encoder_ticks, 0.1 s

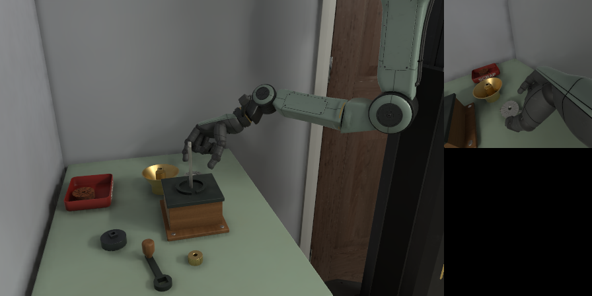R joints 49 -11 104 41 -55 3, 486 -211 56, 51 44 -74, 65 -76 0, 45, tips 20 12 149, 20 100 150, 8 53 89, -13 49 80. Torso joints 726. Camera 704 761 504, -26 -89 -38, -96 28 0
2606,1923,3227,2512,1425,2077,45,20,12,149,20,100,150,8,53,89,-13,49,80,726

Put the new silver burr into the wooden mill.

2604,1925,3222,2514,1427,2074,45,20,12,149,20,101,150,8,53,89,-13,49,80,726
